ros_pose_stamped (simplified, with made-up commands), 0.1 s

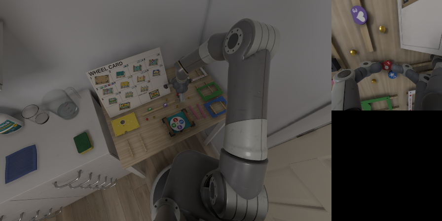R 560 297 15, 7 4 -100, 82 56 8, 21, tips 0 -23 158, 30 113 165, 0 20 160, -30 116 163. Base. Head 20 62. Camera 1 179 860, 44 16 -88, 35 -94 0
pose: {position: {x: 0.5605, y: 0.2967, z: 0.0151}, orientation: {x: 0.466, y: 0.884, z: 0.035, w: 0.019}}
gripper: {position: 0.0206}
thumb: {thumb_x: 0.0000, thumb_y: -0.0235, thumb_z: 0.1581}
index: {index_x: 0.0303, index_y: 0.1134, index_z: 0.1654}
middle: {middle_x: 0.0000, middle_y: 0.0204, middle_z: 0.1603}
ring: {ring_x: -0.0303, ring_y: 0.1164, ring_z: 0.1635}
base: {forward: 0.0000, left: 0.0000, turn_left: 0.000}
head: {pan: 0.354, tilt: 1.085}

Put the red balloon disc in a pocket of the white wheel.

pose: {position: {x: 0.5592, y: 0.2889, z: 0.0409}, orientation: {x: 0.466, y: 0.884, z: 0.035, w: 0.019}}
gripper: {position: 0.0056}
thumb: {thumb_x: 0.0000, thumb_y: -0.0214, thumb_z: 0.1571}
index: {index_x: 0.0303, index_y: 0.1122, index_z: 0.1661}
middle: {middle_x: 0.0000, middle_y: 0.0176, middle_z: 0.1591}
ring: {ring_x: -0.0303, ring_y: 0.1118, ring_z: 0.1666}
base: {forward: -0.0001, left: 0.0000, turn_left: 0.000}
